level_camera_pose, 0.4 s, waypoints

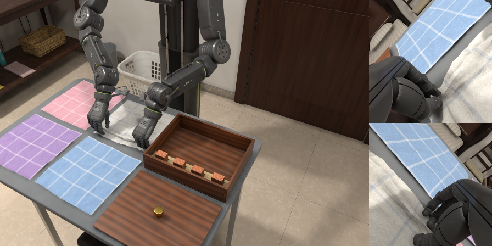R -307 835 907, -1 100 -2, -33 -2 -94, 21, tips 12 13 104, 18 52 105, 3 41 105, -11 39 102, -24 42 92. L -155 835 830, -1 100 -1, 60 2 80, 0, tips 15 -32 103, 18 -42 106, 3 -36 104, -11 -38 102, -23 -40 92. Base. Camera 848, 0 66 75, 100 0 0
R423709477499600498467498406021t500500500i500500500m500500500r500500500l500500500 L461709457499600499560502580000t500500500i500500500m500500500r500500500l500500500 B500500500

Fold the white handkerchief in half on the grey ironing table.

R423710477499600498467498406000t504543484i498478491m501488494l500499500 Lt503468482i496523487m501508495l501500500
